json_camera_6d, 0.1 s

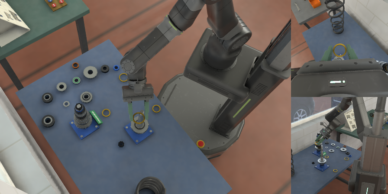R -25 74 1207, 4 93 36, -99 9 -13, 46. Base. Camera 1397, 7 -41 -91
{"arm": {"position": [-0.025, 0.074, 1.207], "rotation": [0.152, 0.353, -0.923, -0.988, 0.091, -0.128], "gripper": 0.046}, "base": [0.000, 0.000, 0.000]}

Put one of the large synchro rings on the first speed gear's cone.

{"arm": {"position": [-0.015, 0.051, 1.220], "rotation": [0.149, 0.357, -0.922, -0.988, 0.096, -0.122], "gripper": 0.031}, "base": [0.000, 0.000, 0.000]}
